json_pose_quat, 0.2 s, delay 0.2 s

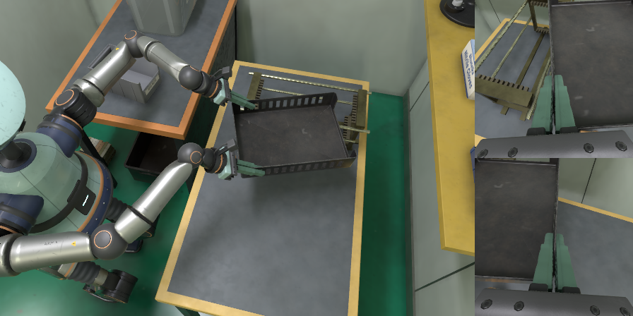R 637 181 984, 77 30 -57, 33 -94 -5, 3. L 560 418 989, 77 24 -60, 33 -94 5, 3. Camera 693 -329 1886, -12 51 -85, 97 23 0
{"right": {"position": [0.637, 0.181, 0.984], "rotation": [0.101, -0.875, -0.136, -0.454], "gripper": 0.003}, "left": {"position": [0.560, 0.418, 0.989], "rotation": [0.054, -0.879, -0.162, -0.445], "gripper": 0.003}}

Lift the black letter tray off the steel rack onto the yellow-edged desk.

{"right": {"position": [0.630, 0.136, 0.979], "rotation": [0.098, -0.874, -0.122, -0.460], "gripper": 0.000}, "left": {"position": [0.562, 0.374, 0.983], "rotation": [0.036, -0.879, -0.148, -0.452], "gripper": 0.000}}
